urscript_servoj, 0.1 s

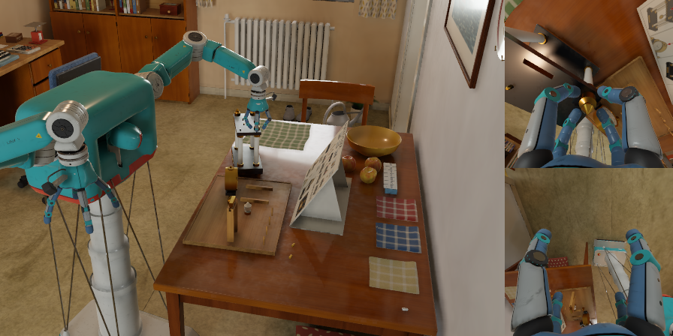R joints 87 101 -59 100 112 -110 -115, 360 -483 1209, -1 0 -100, -76 65 1, 126, tips 0 -73 123, 72 0 123, 0 72 123, -72 0 123. L joints 17 105 -33 98 -76 72 22, 338 592 969, -1 -1 -100, 95 32 -1, 38, tips 0 26 123, 25 0 123, 0 -26 123, -26 0 123. Torso joints 477. Base. Camera 1064 -1227 1847, -33 81 -48, 92 39 2
servoj([1.5117, 1.7578, -1.0333, 1.7374, 1.9550, -1.9282, -2.0155]) # right
rq_move(0) # right
set_thumb([0.000, -0.073, 0.123]) # right
set_index([0.072, 0.000, 0.123]) # right
set_middle([0.000, 0.072, 0.123]) # right
set_ring([-0.072, 0.000, 0.123]) # right
servoj([0.2930, 1.8306, -0.5742, 1.7055, -1.3291, 1.2515, 0.3909]) # left
rq_move(178) # left
set_thumb([0.000, 0.026, 0.123]) # left
set_index([0.025, 0.000, 0.123]) # left
set_middle([0.000, -0.026, 0.123]) # left
set_ring([-0.026, 0.000, 0.123]) # left
set_torso([0.477])
set_base([0.000, 0.000, 0.0000])

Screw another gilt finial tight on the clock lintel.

servoj([0.3026, 1.8306, -0.5838, 1.7085, -1.3356, 1.2525, 0.9016]) # left
rq_move(177) # left
set_middle([0.000, -0.025, 0.123]) # left
set_ring([-0.025, 0.000, 0.123]) # left
